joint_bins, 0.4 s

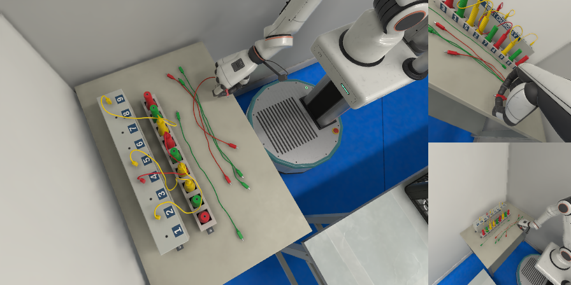R joints 18 29 137 -7 -32 7, 533 -112 37, 6 -8 -100, 100 -5 6, 0, tips 25 53 155, 26 80 156, 9 64 89, -14 61 80, -31 59 72. Torso joints 580. Base. Camera 849 273 891, -20 -25 -95, -89 45 7

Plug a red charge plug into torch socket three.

127 132 122 118 139 122 0 128 128 128 128 128 128 128 128 128 128 128 128 128 128 128 128 128 128 128
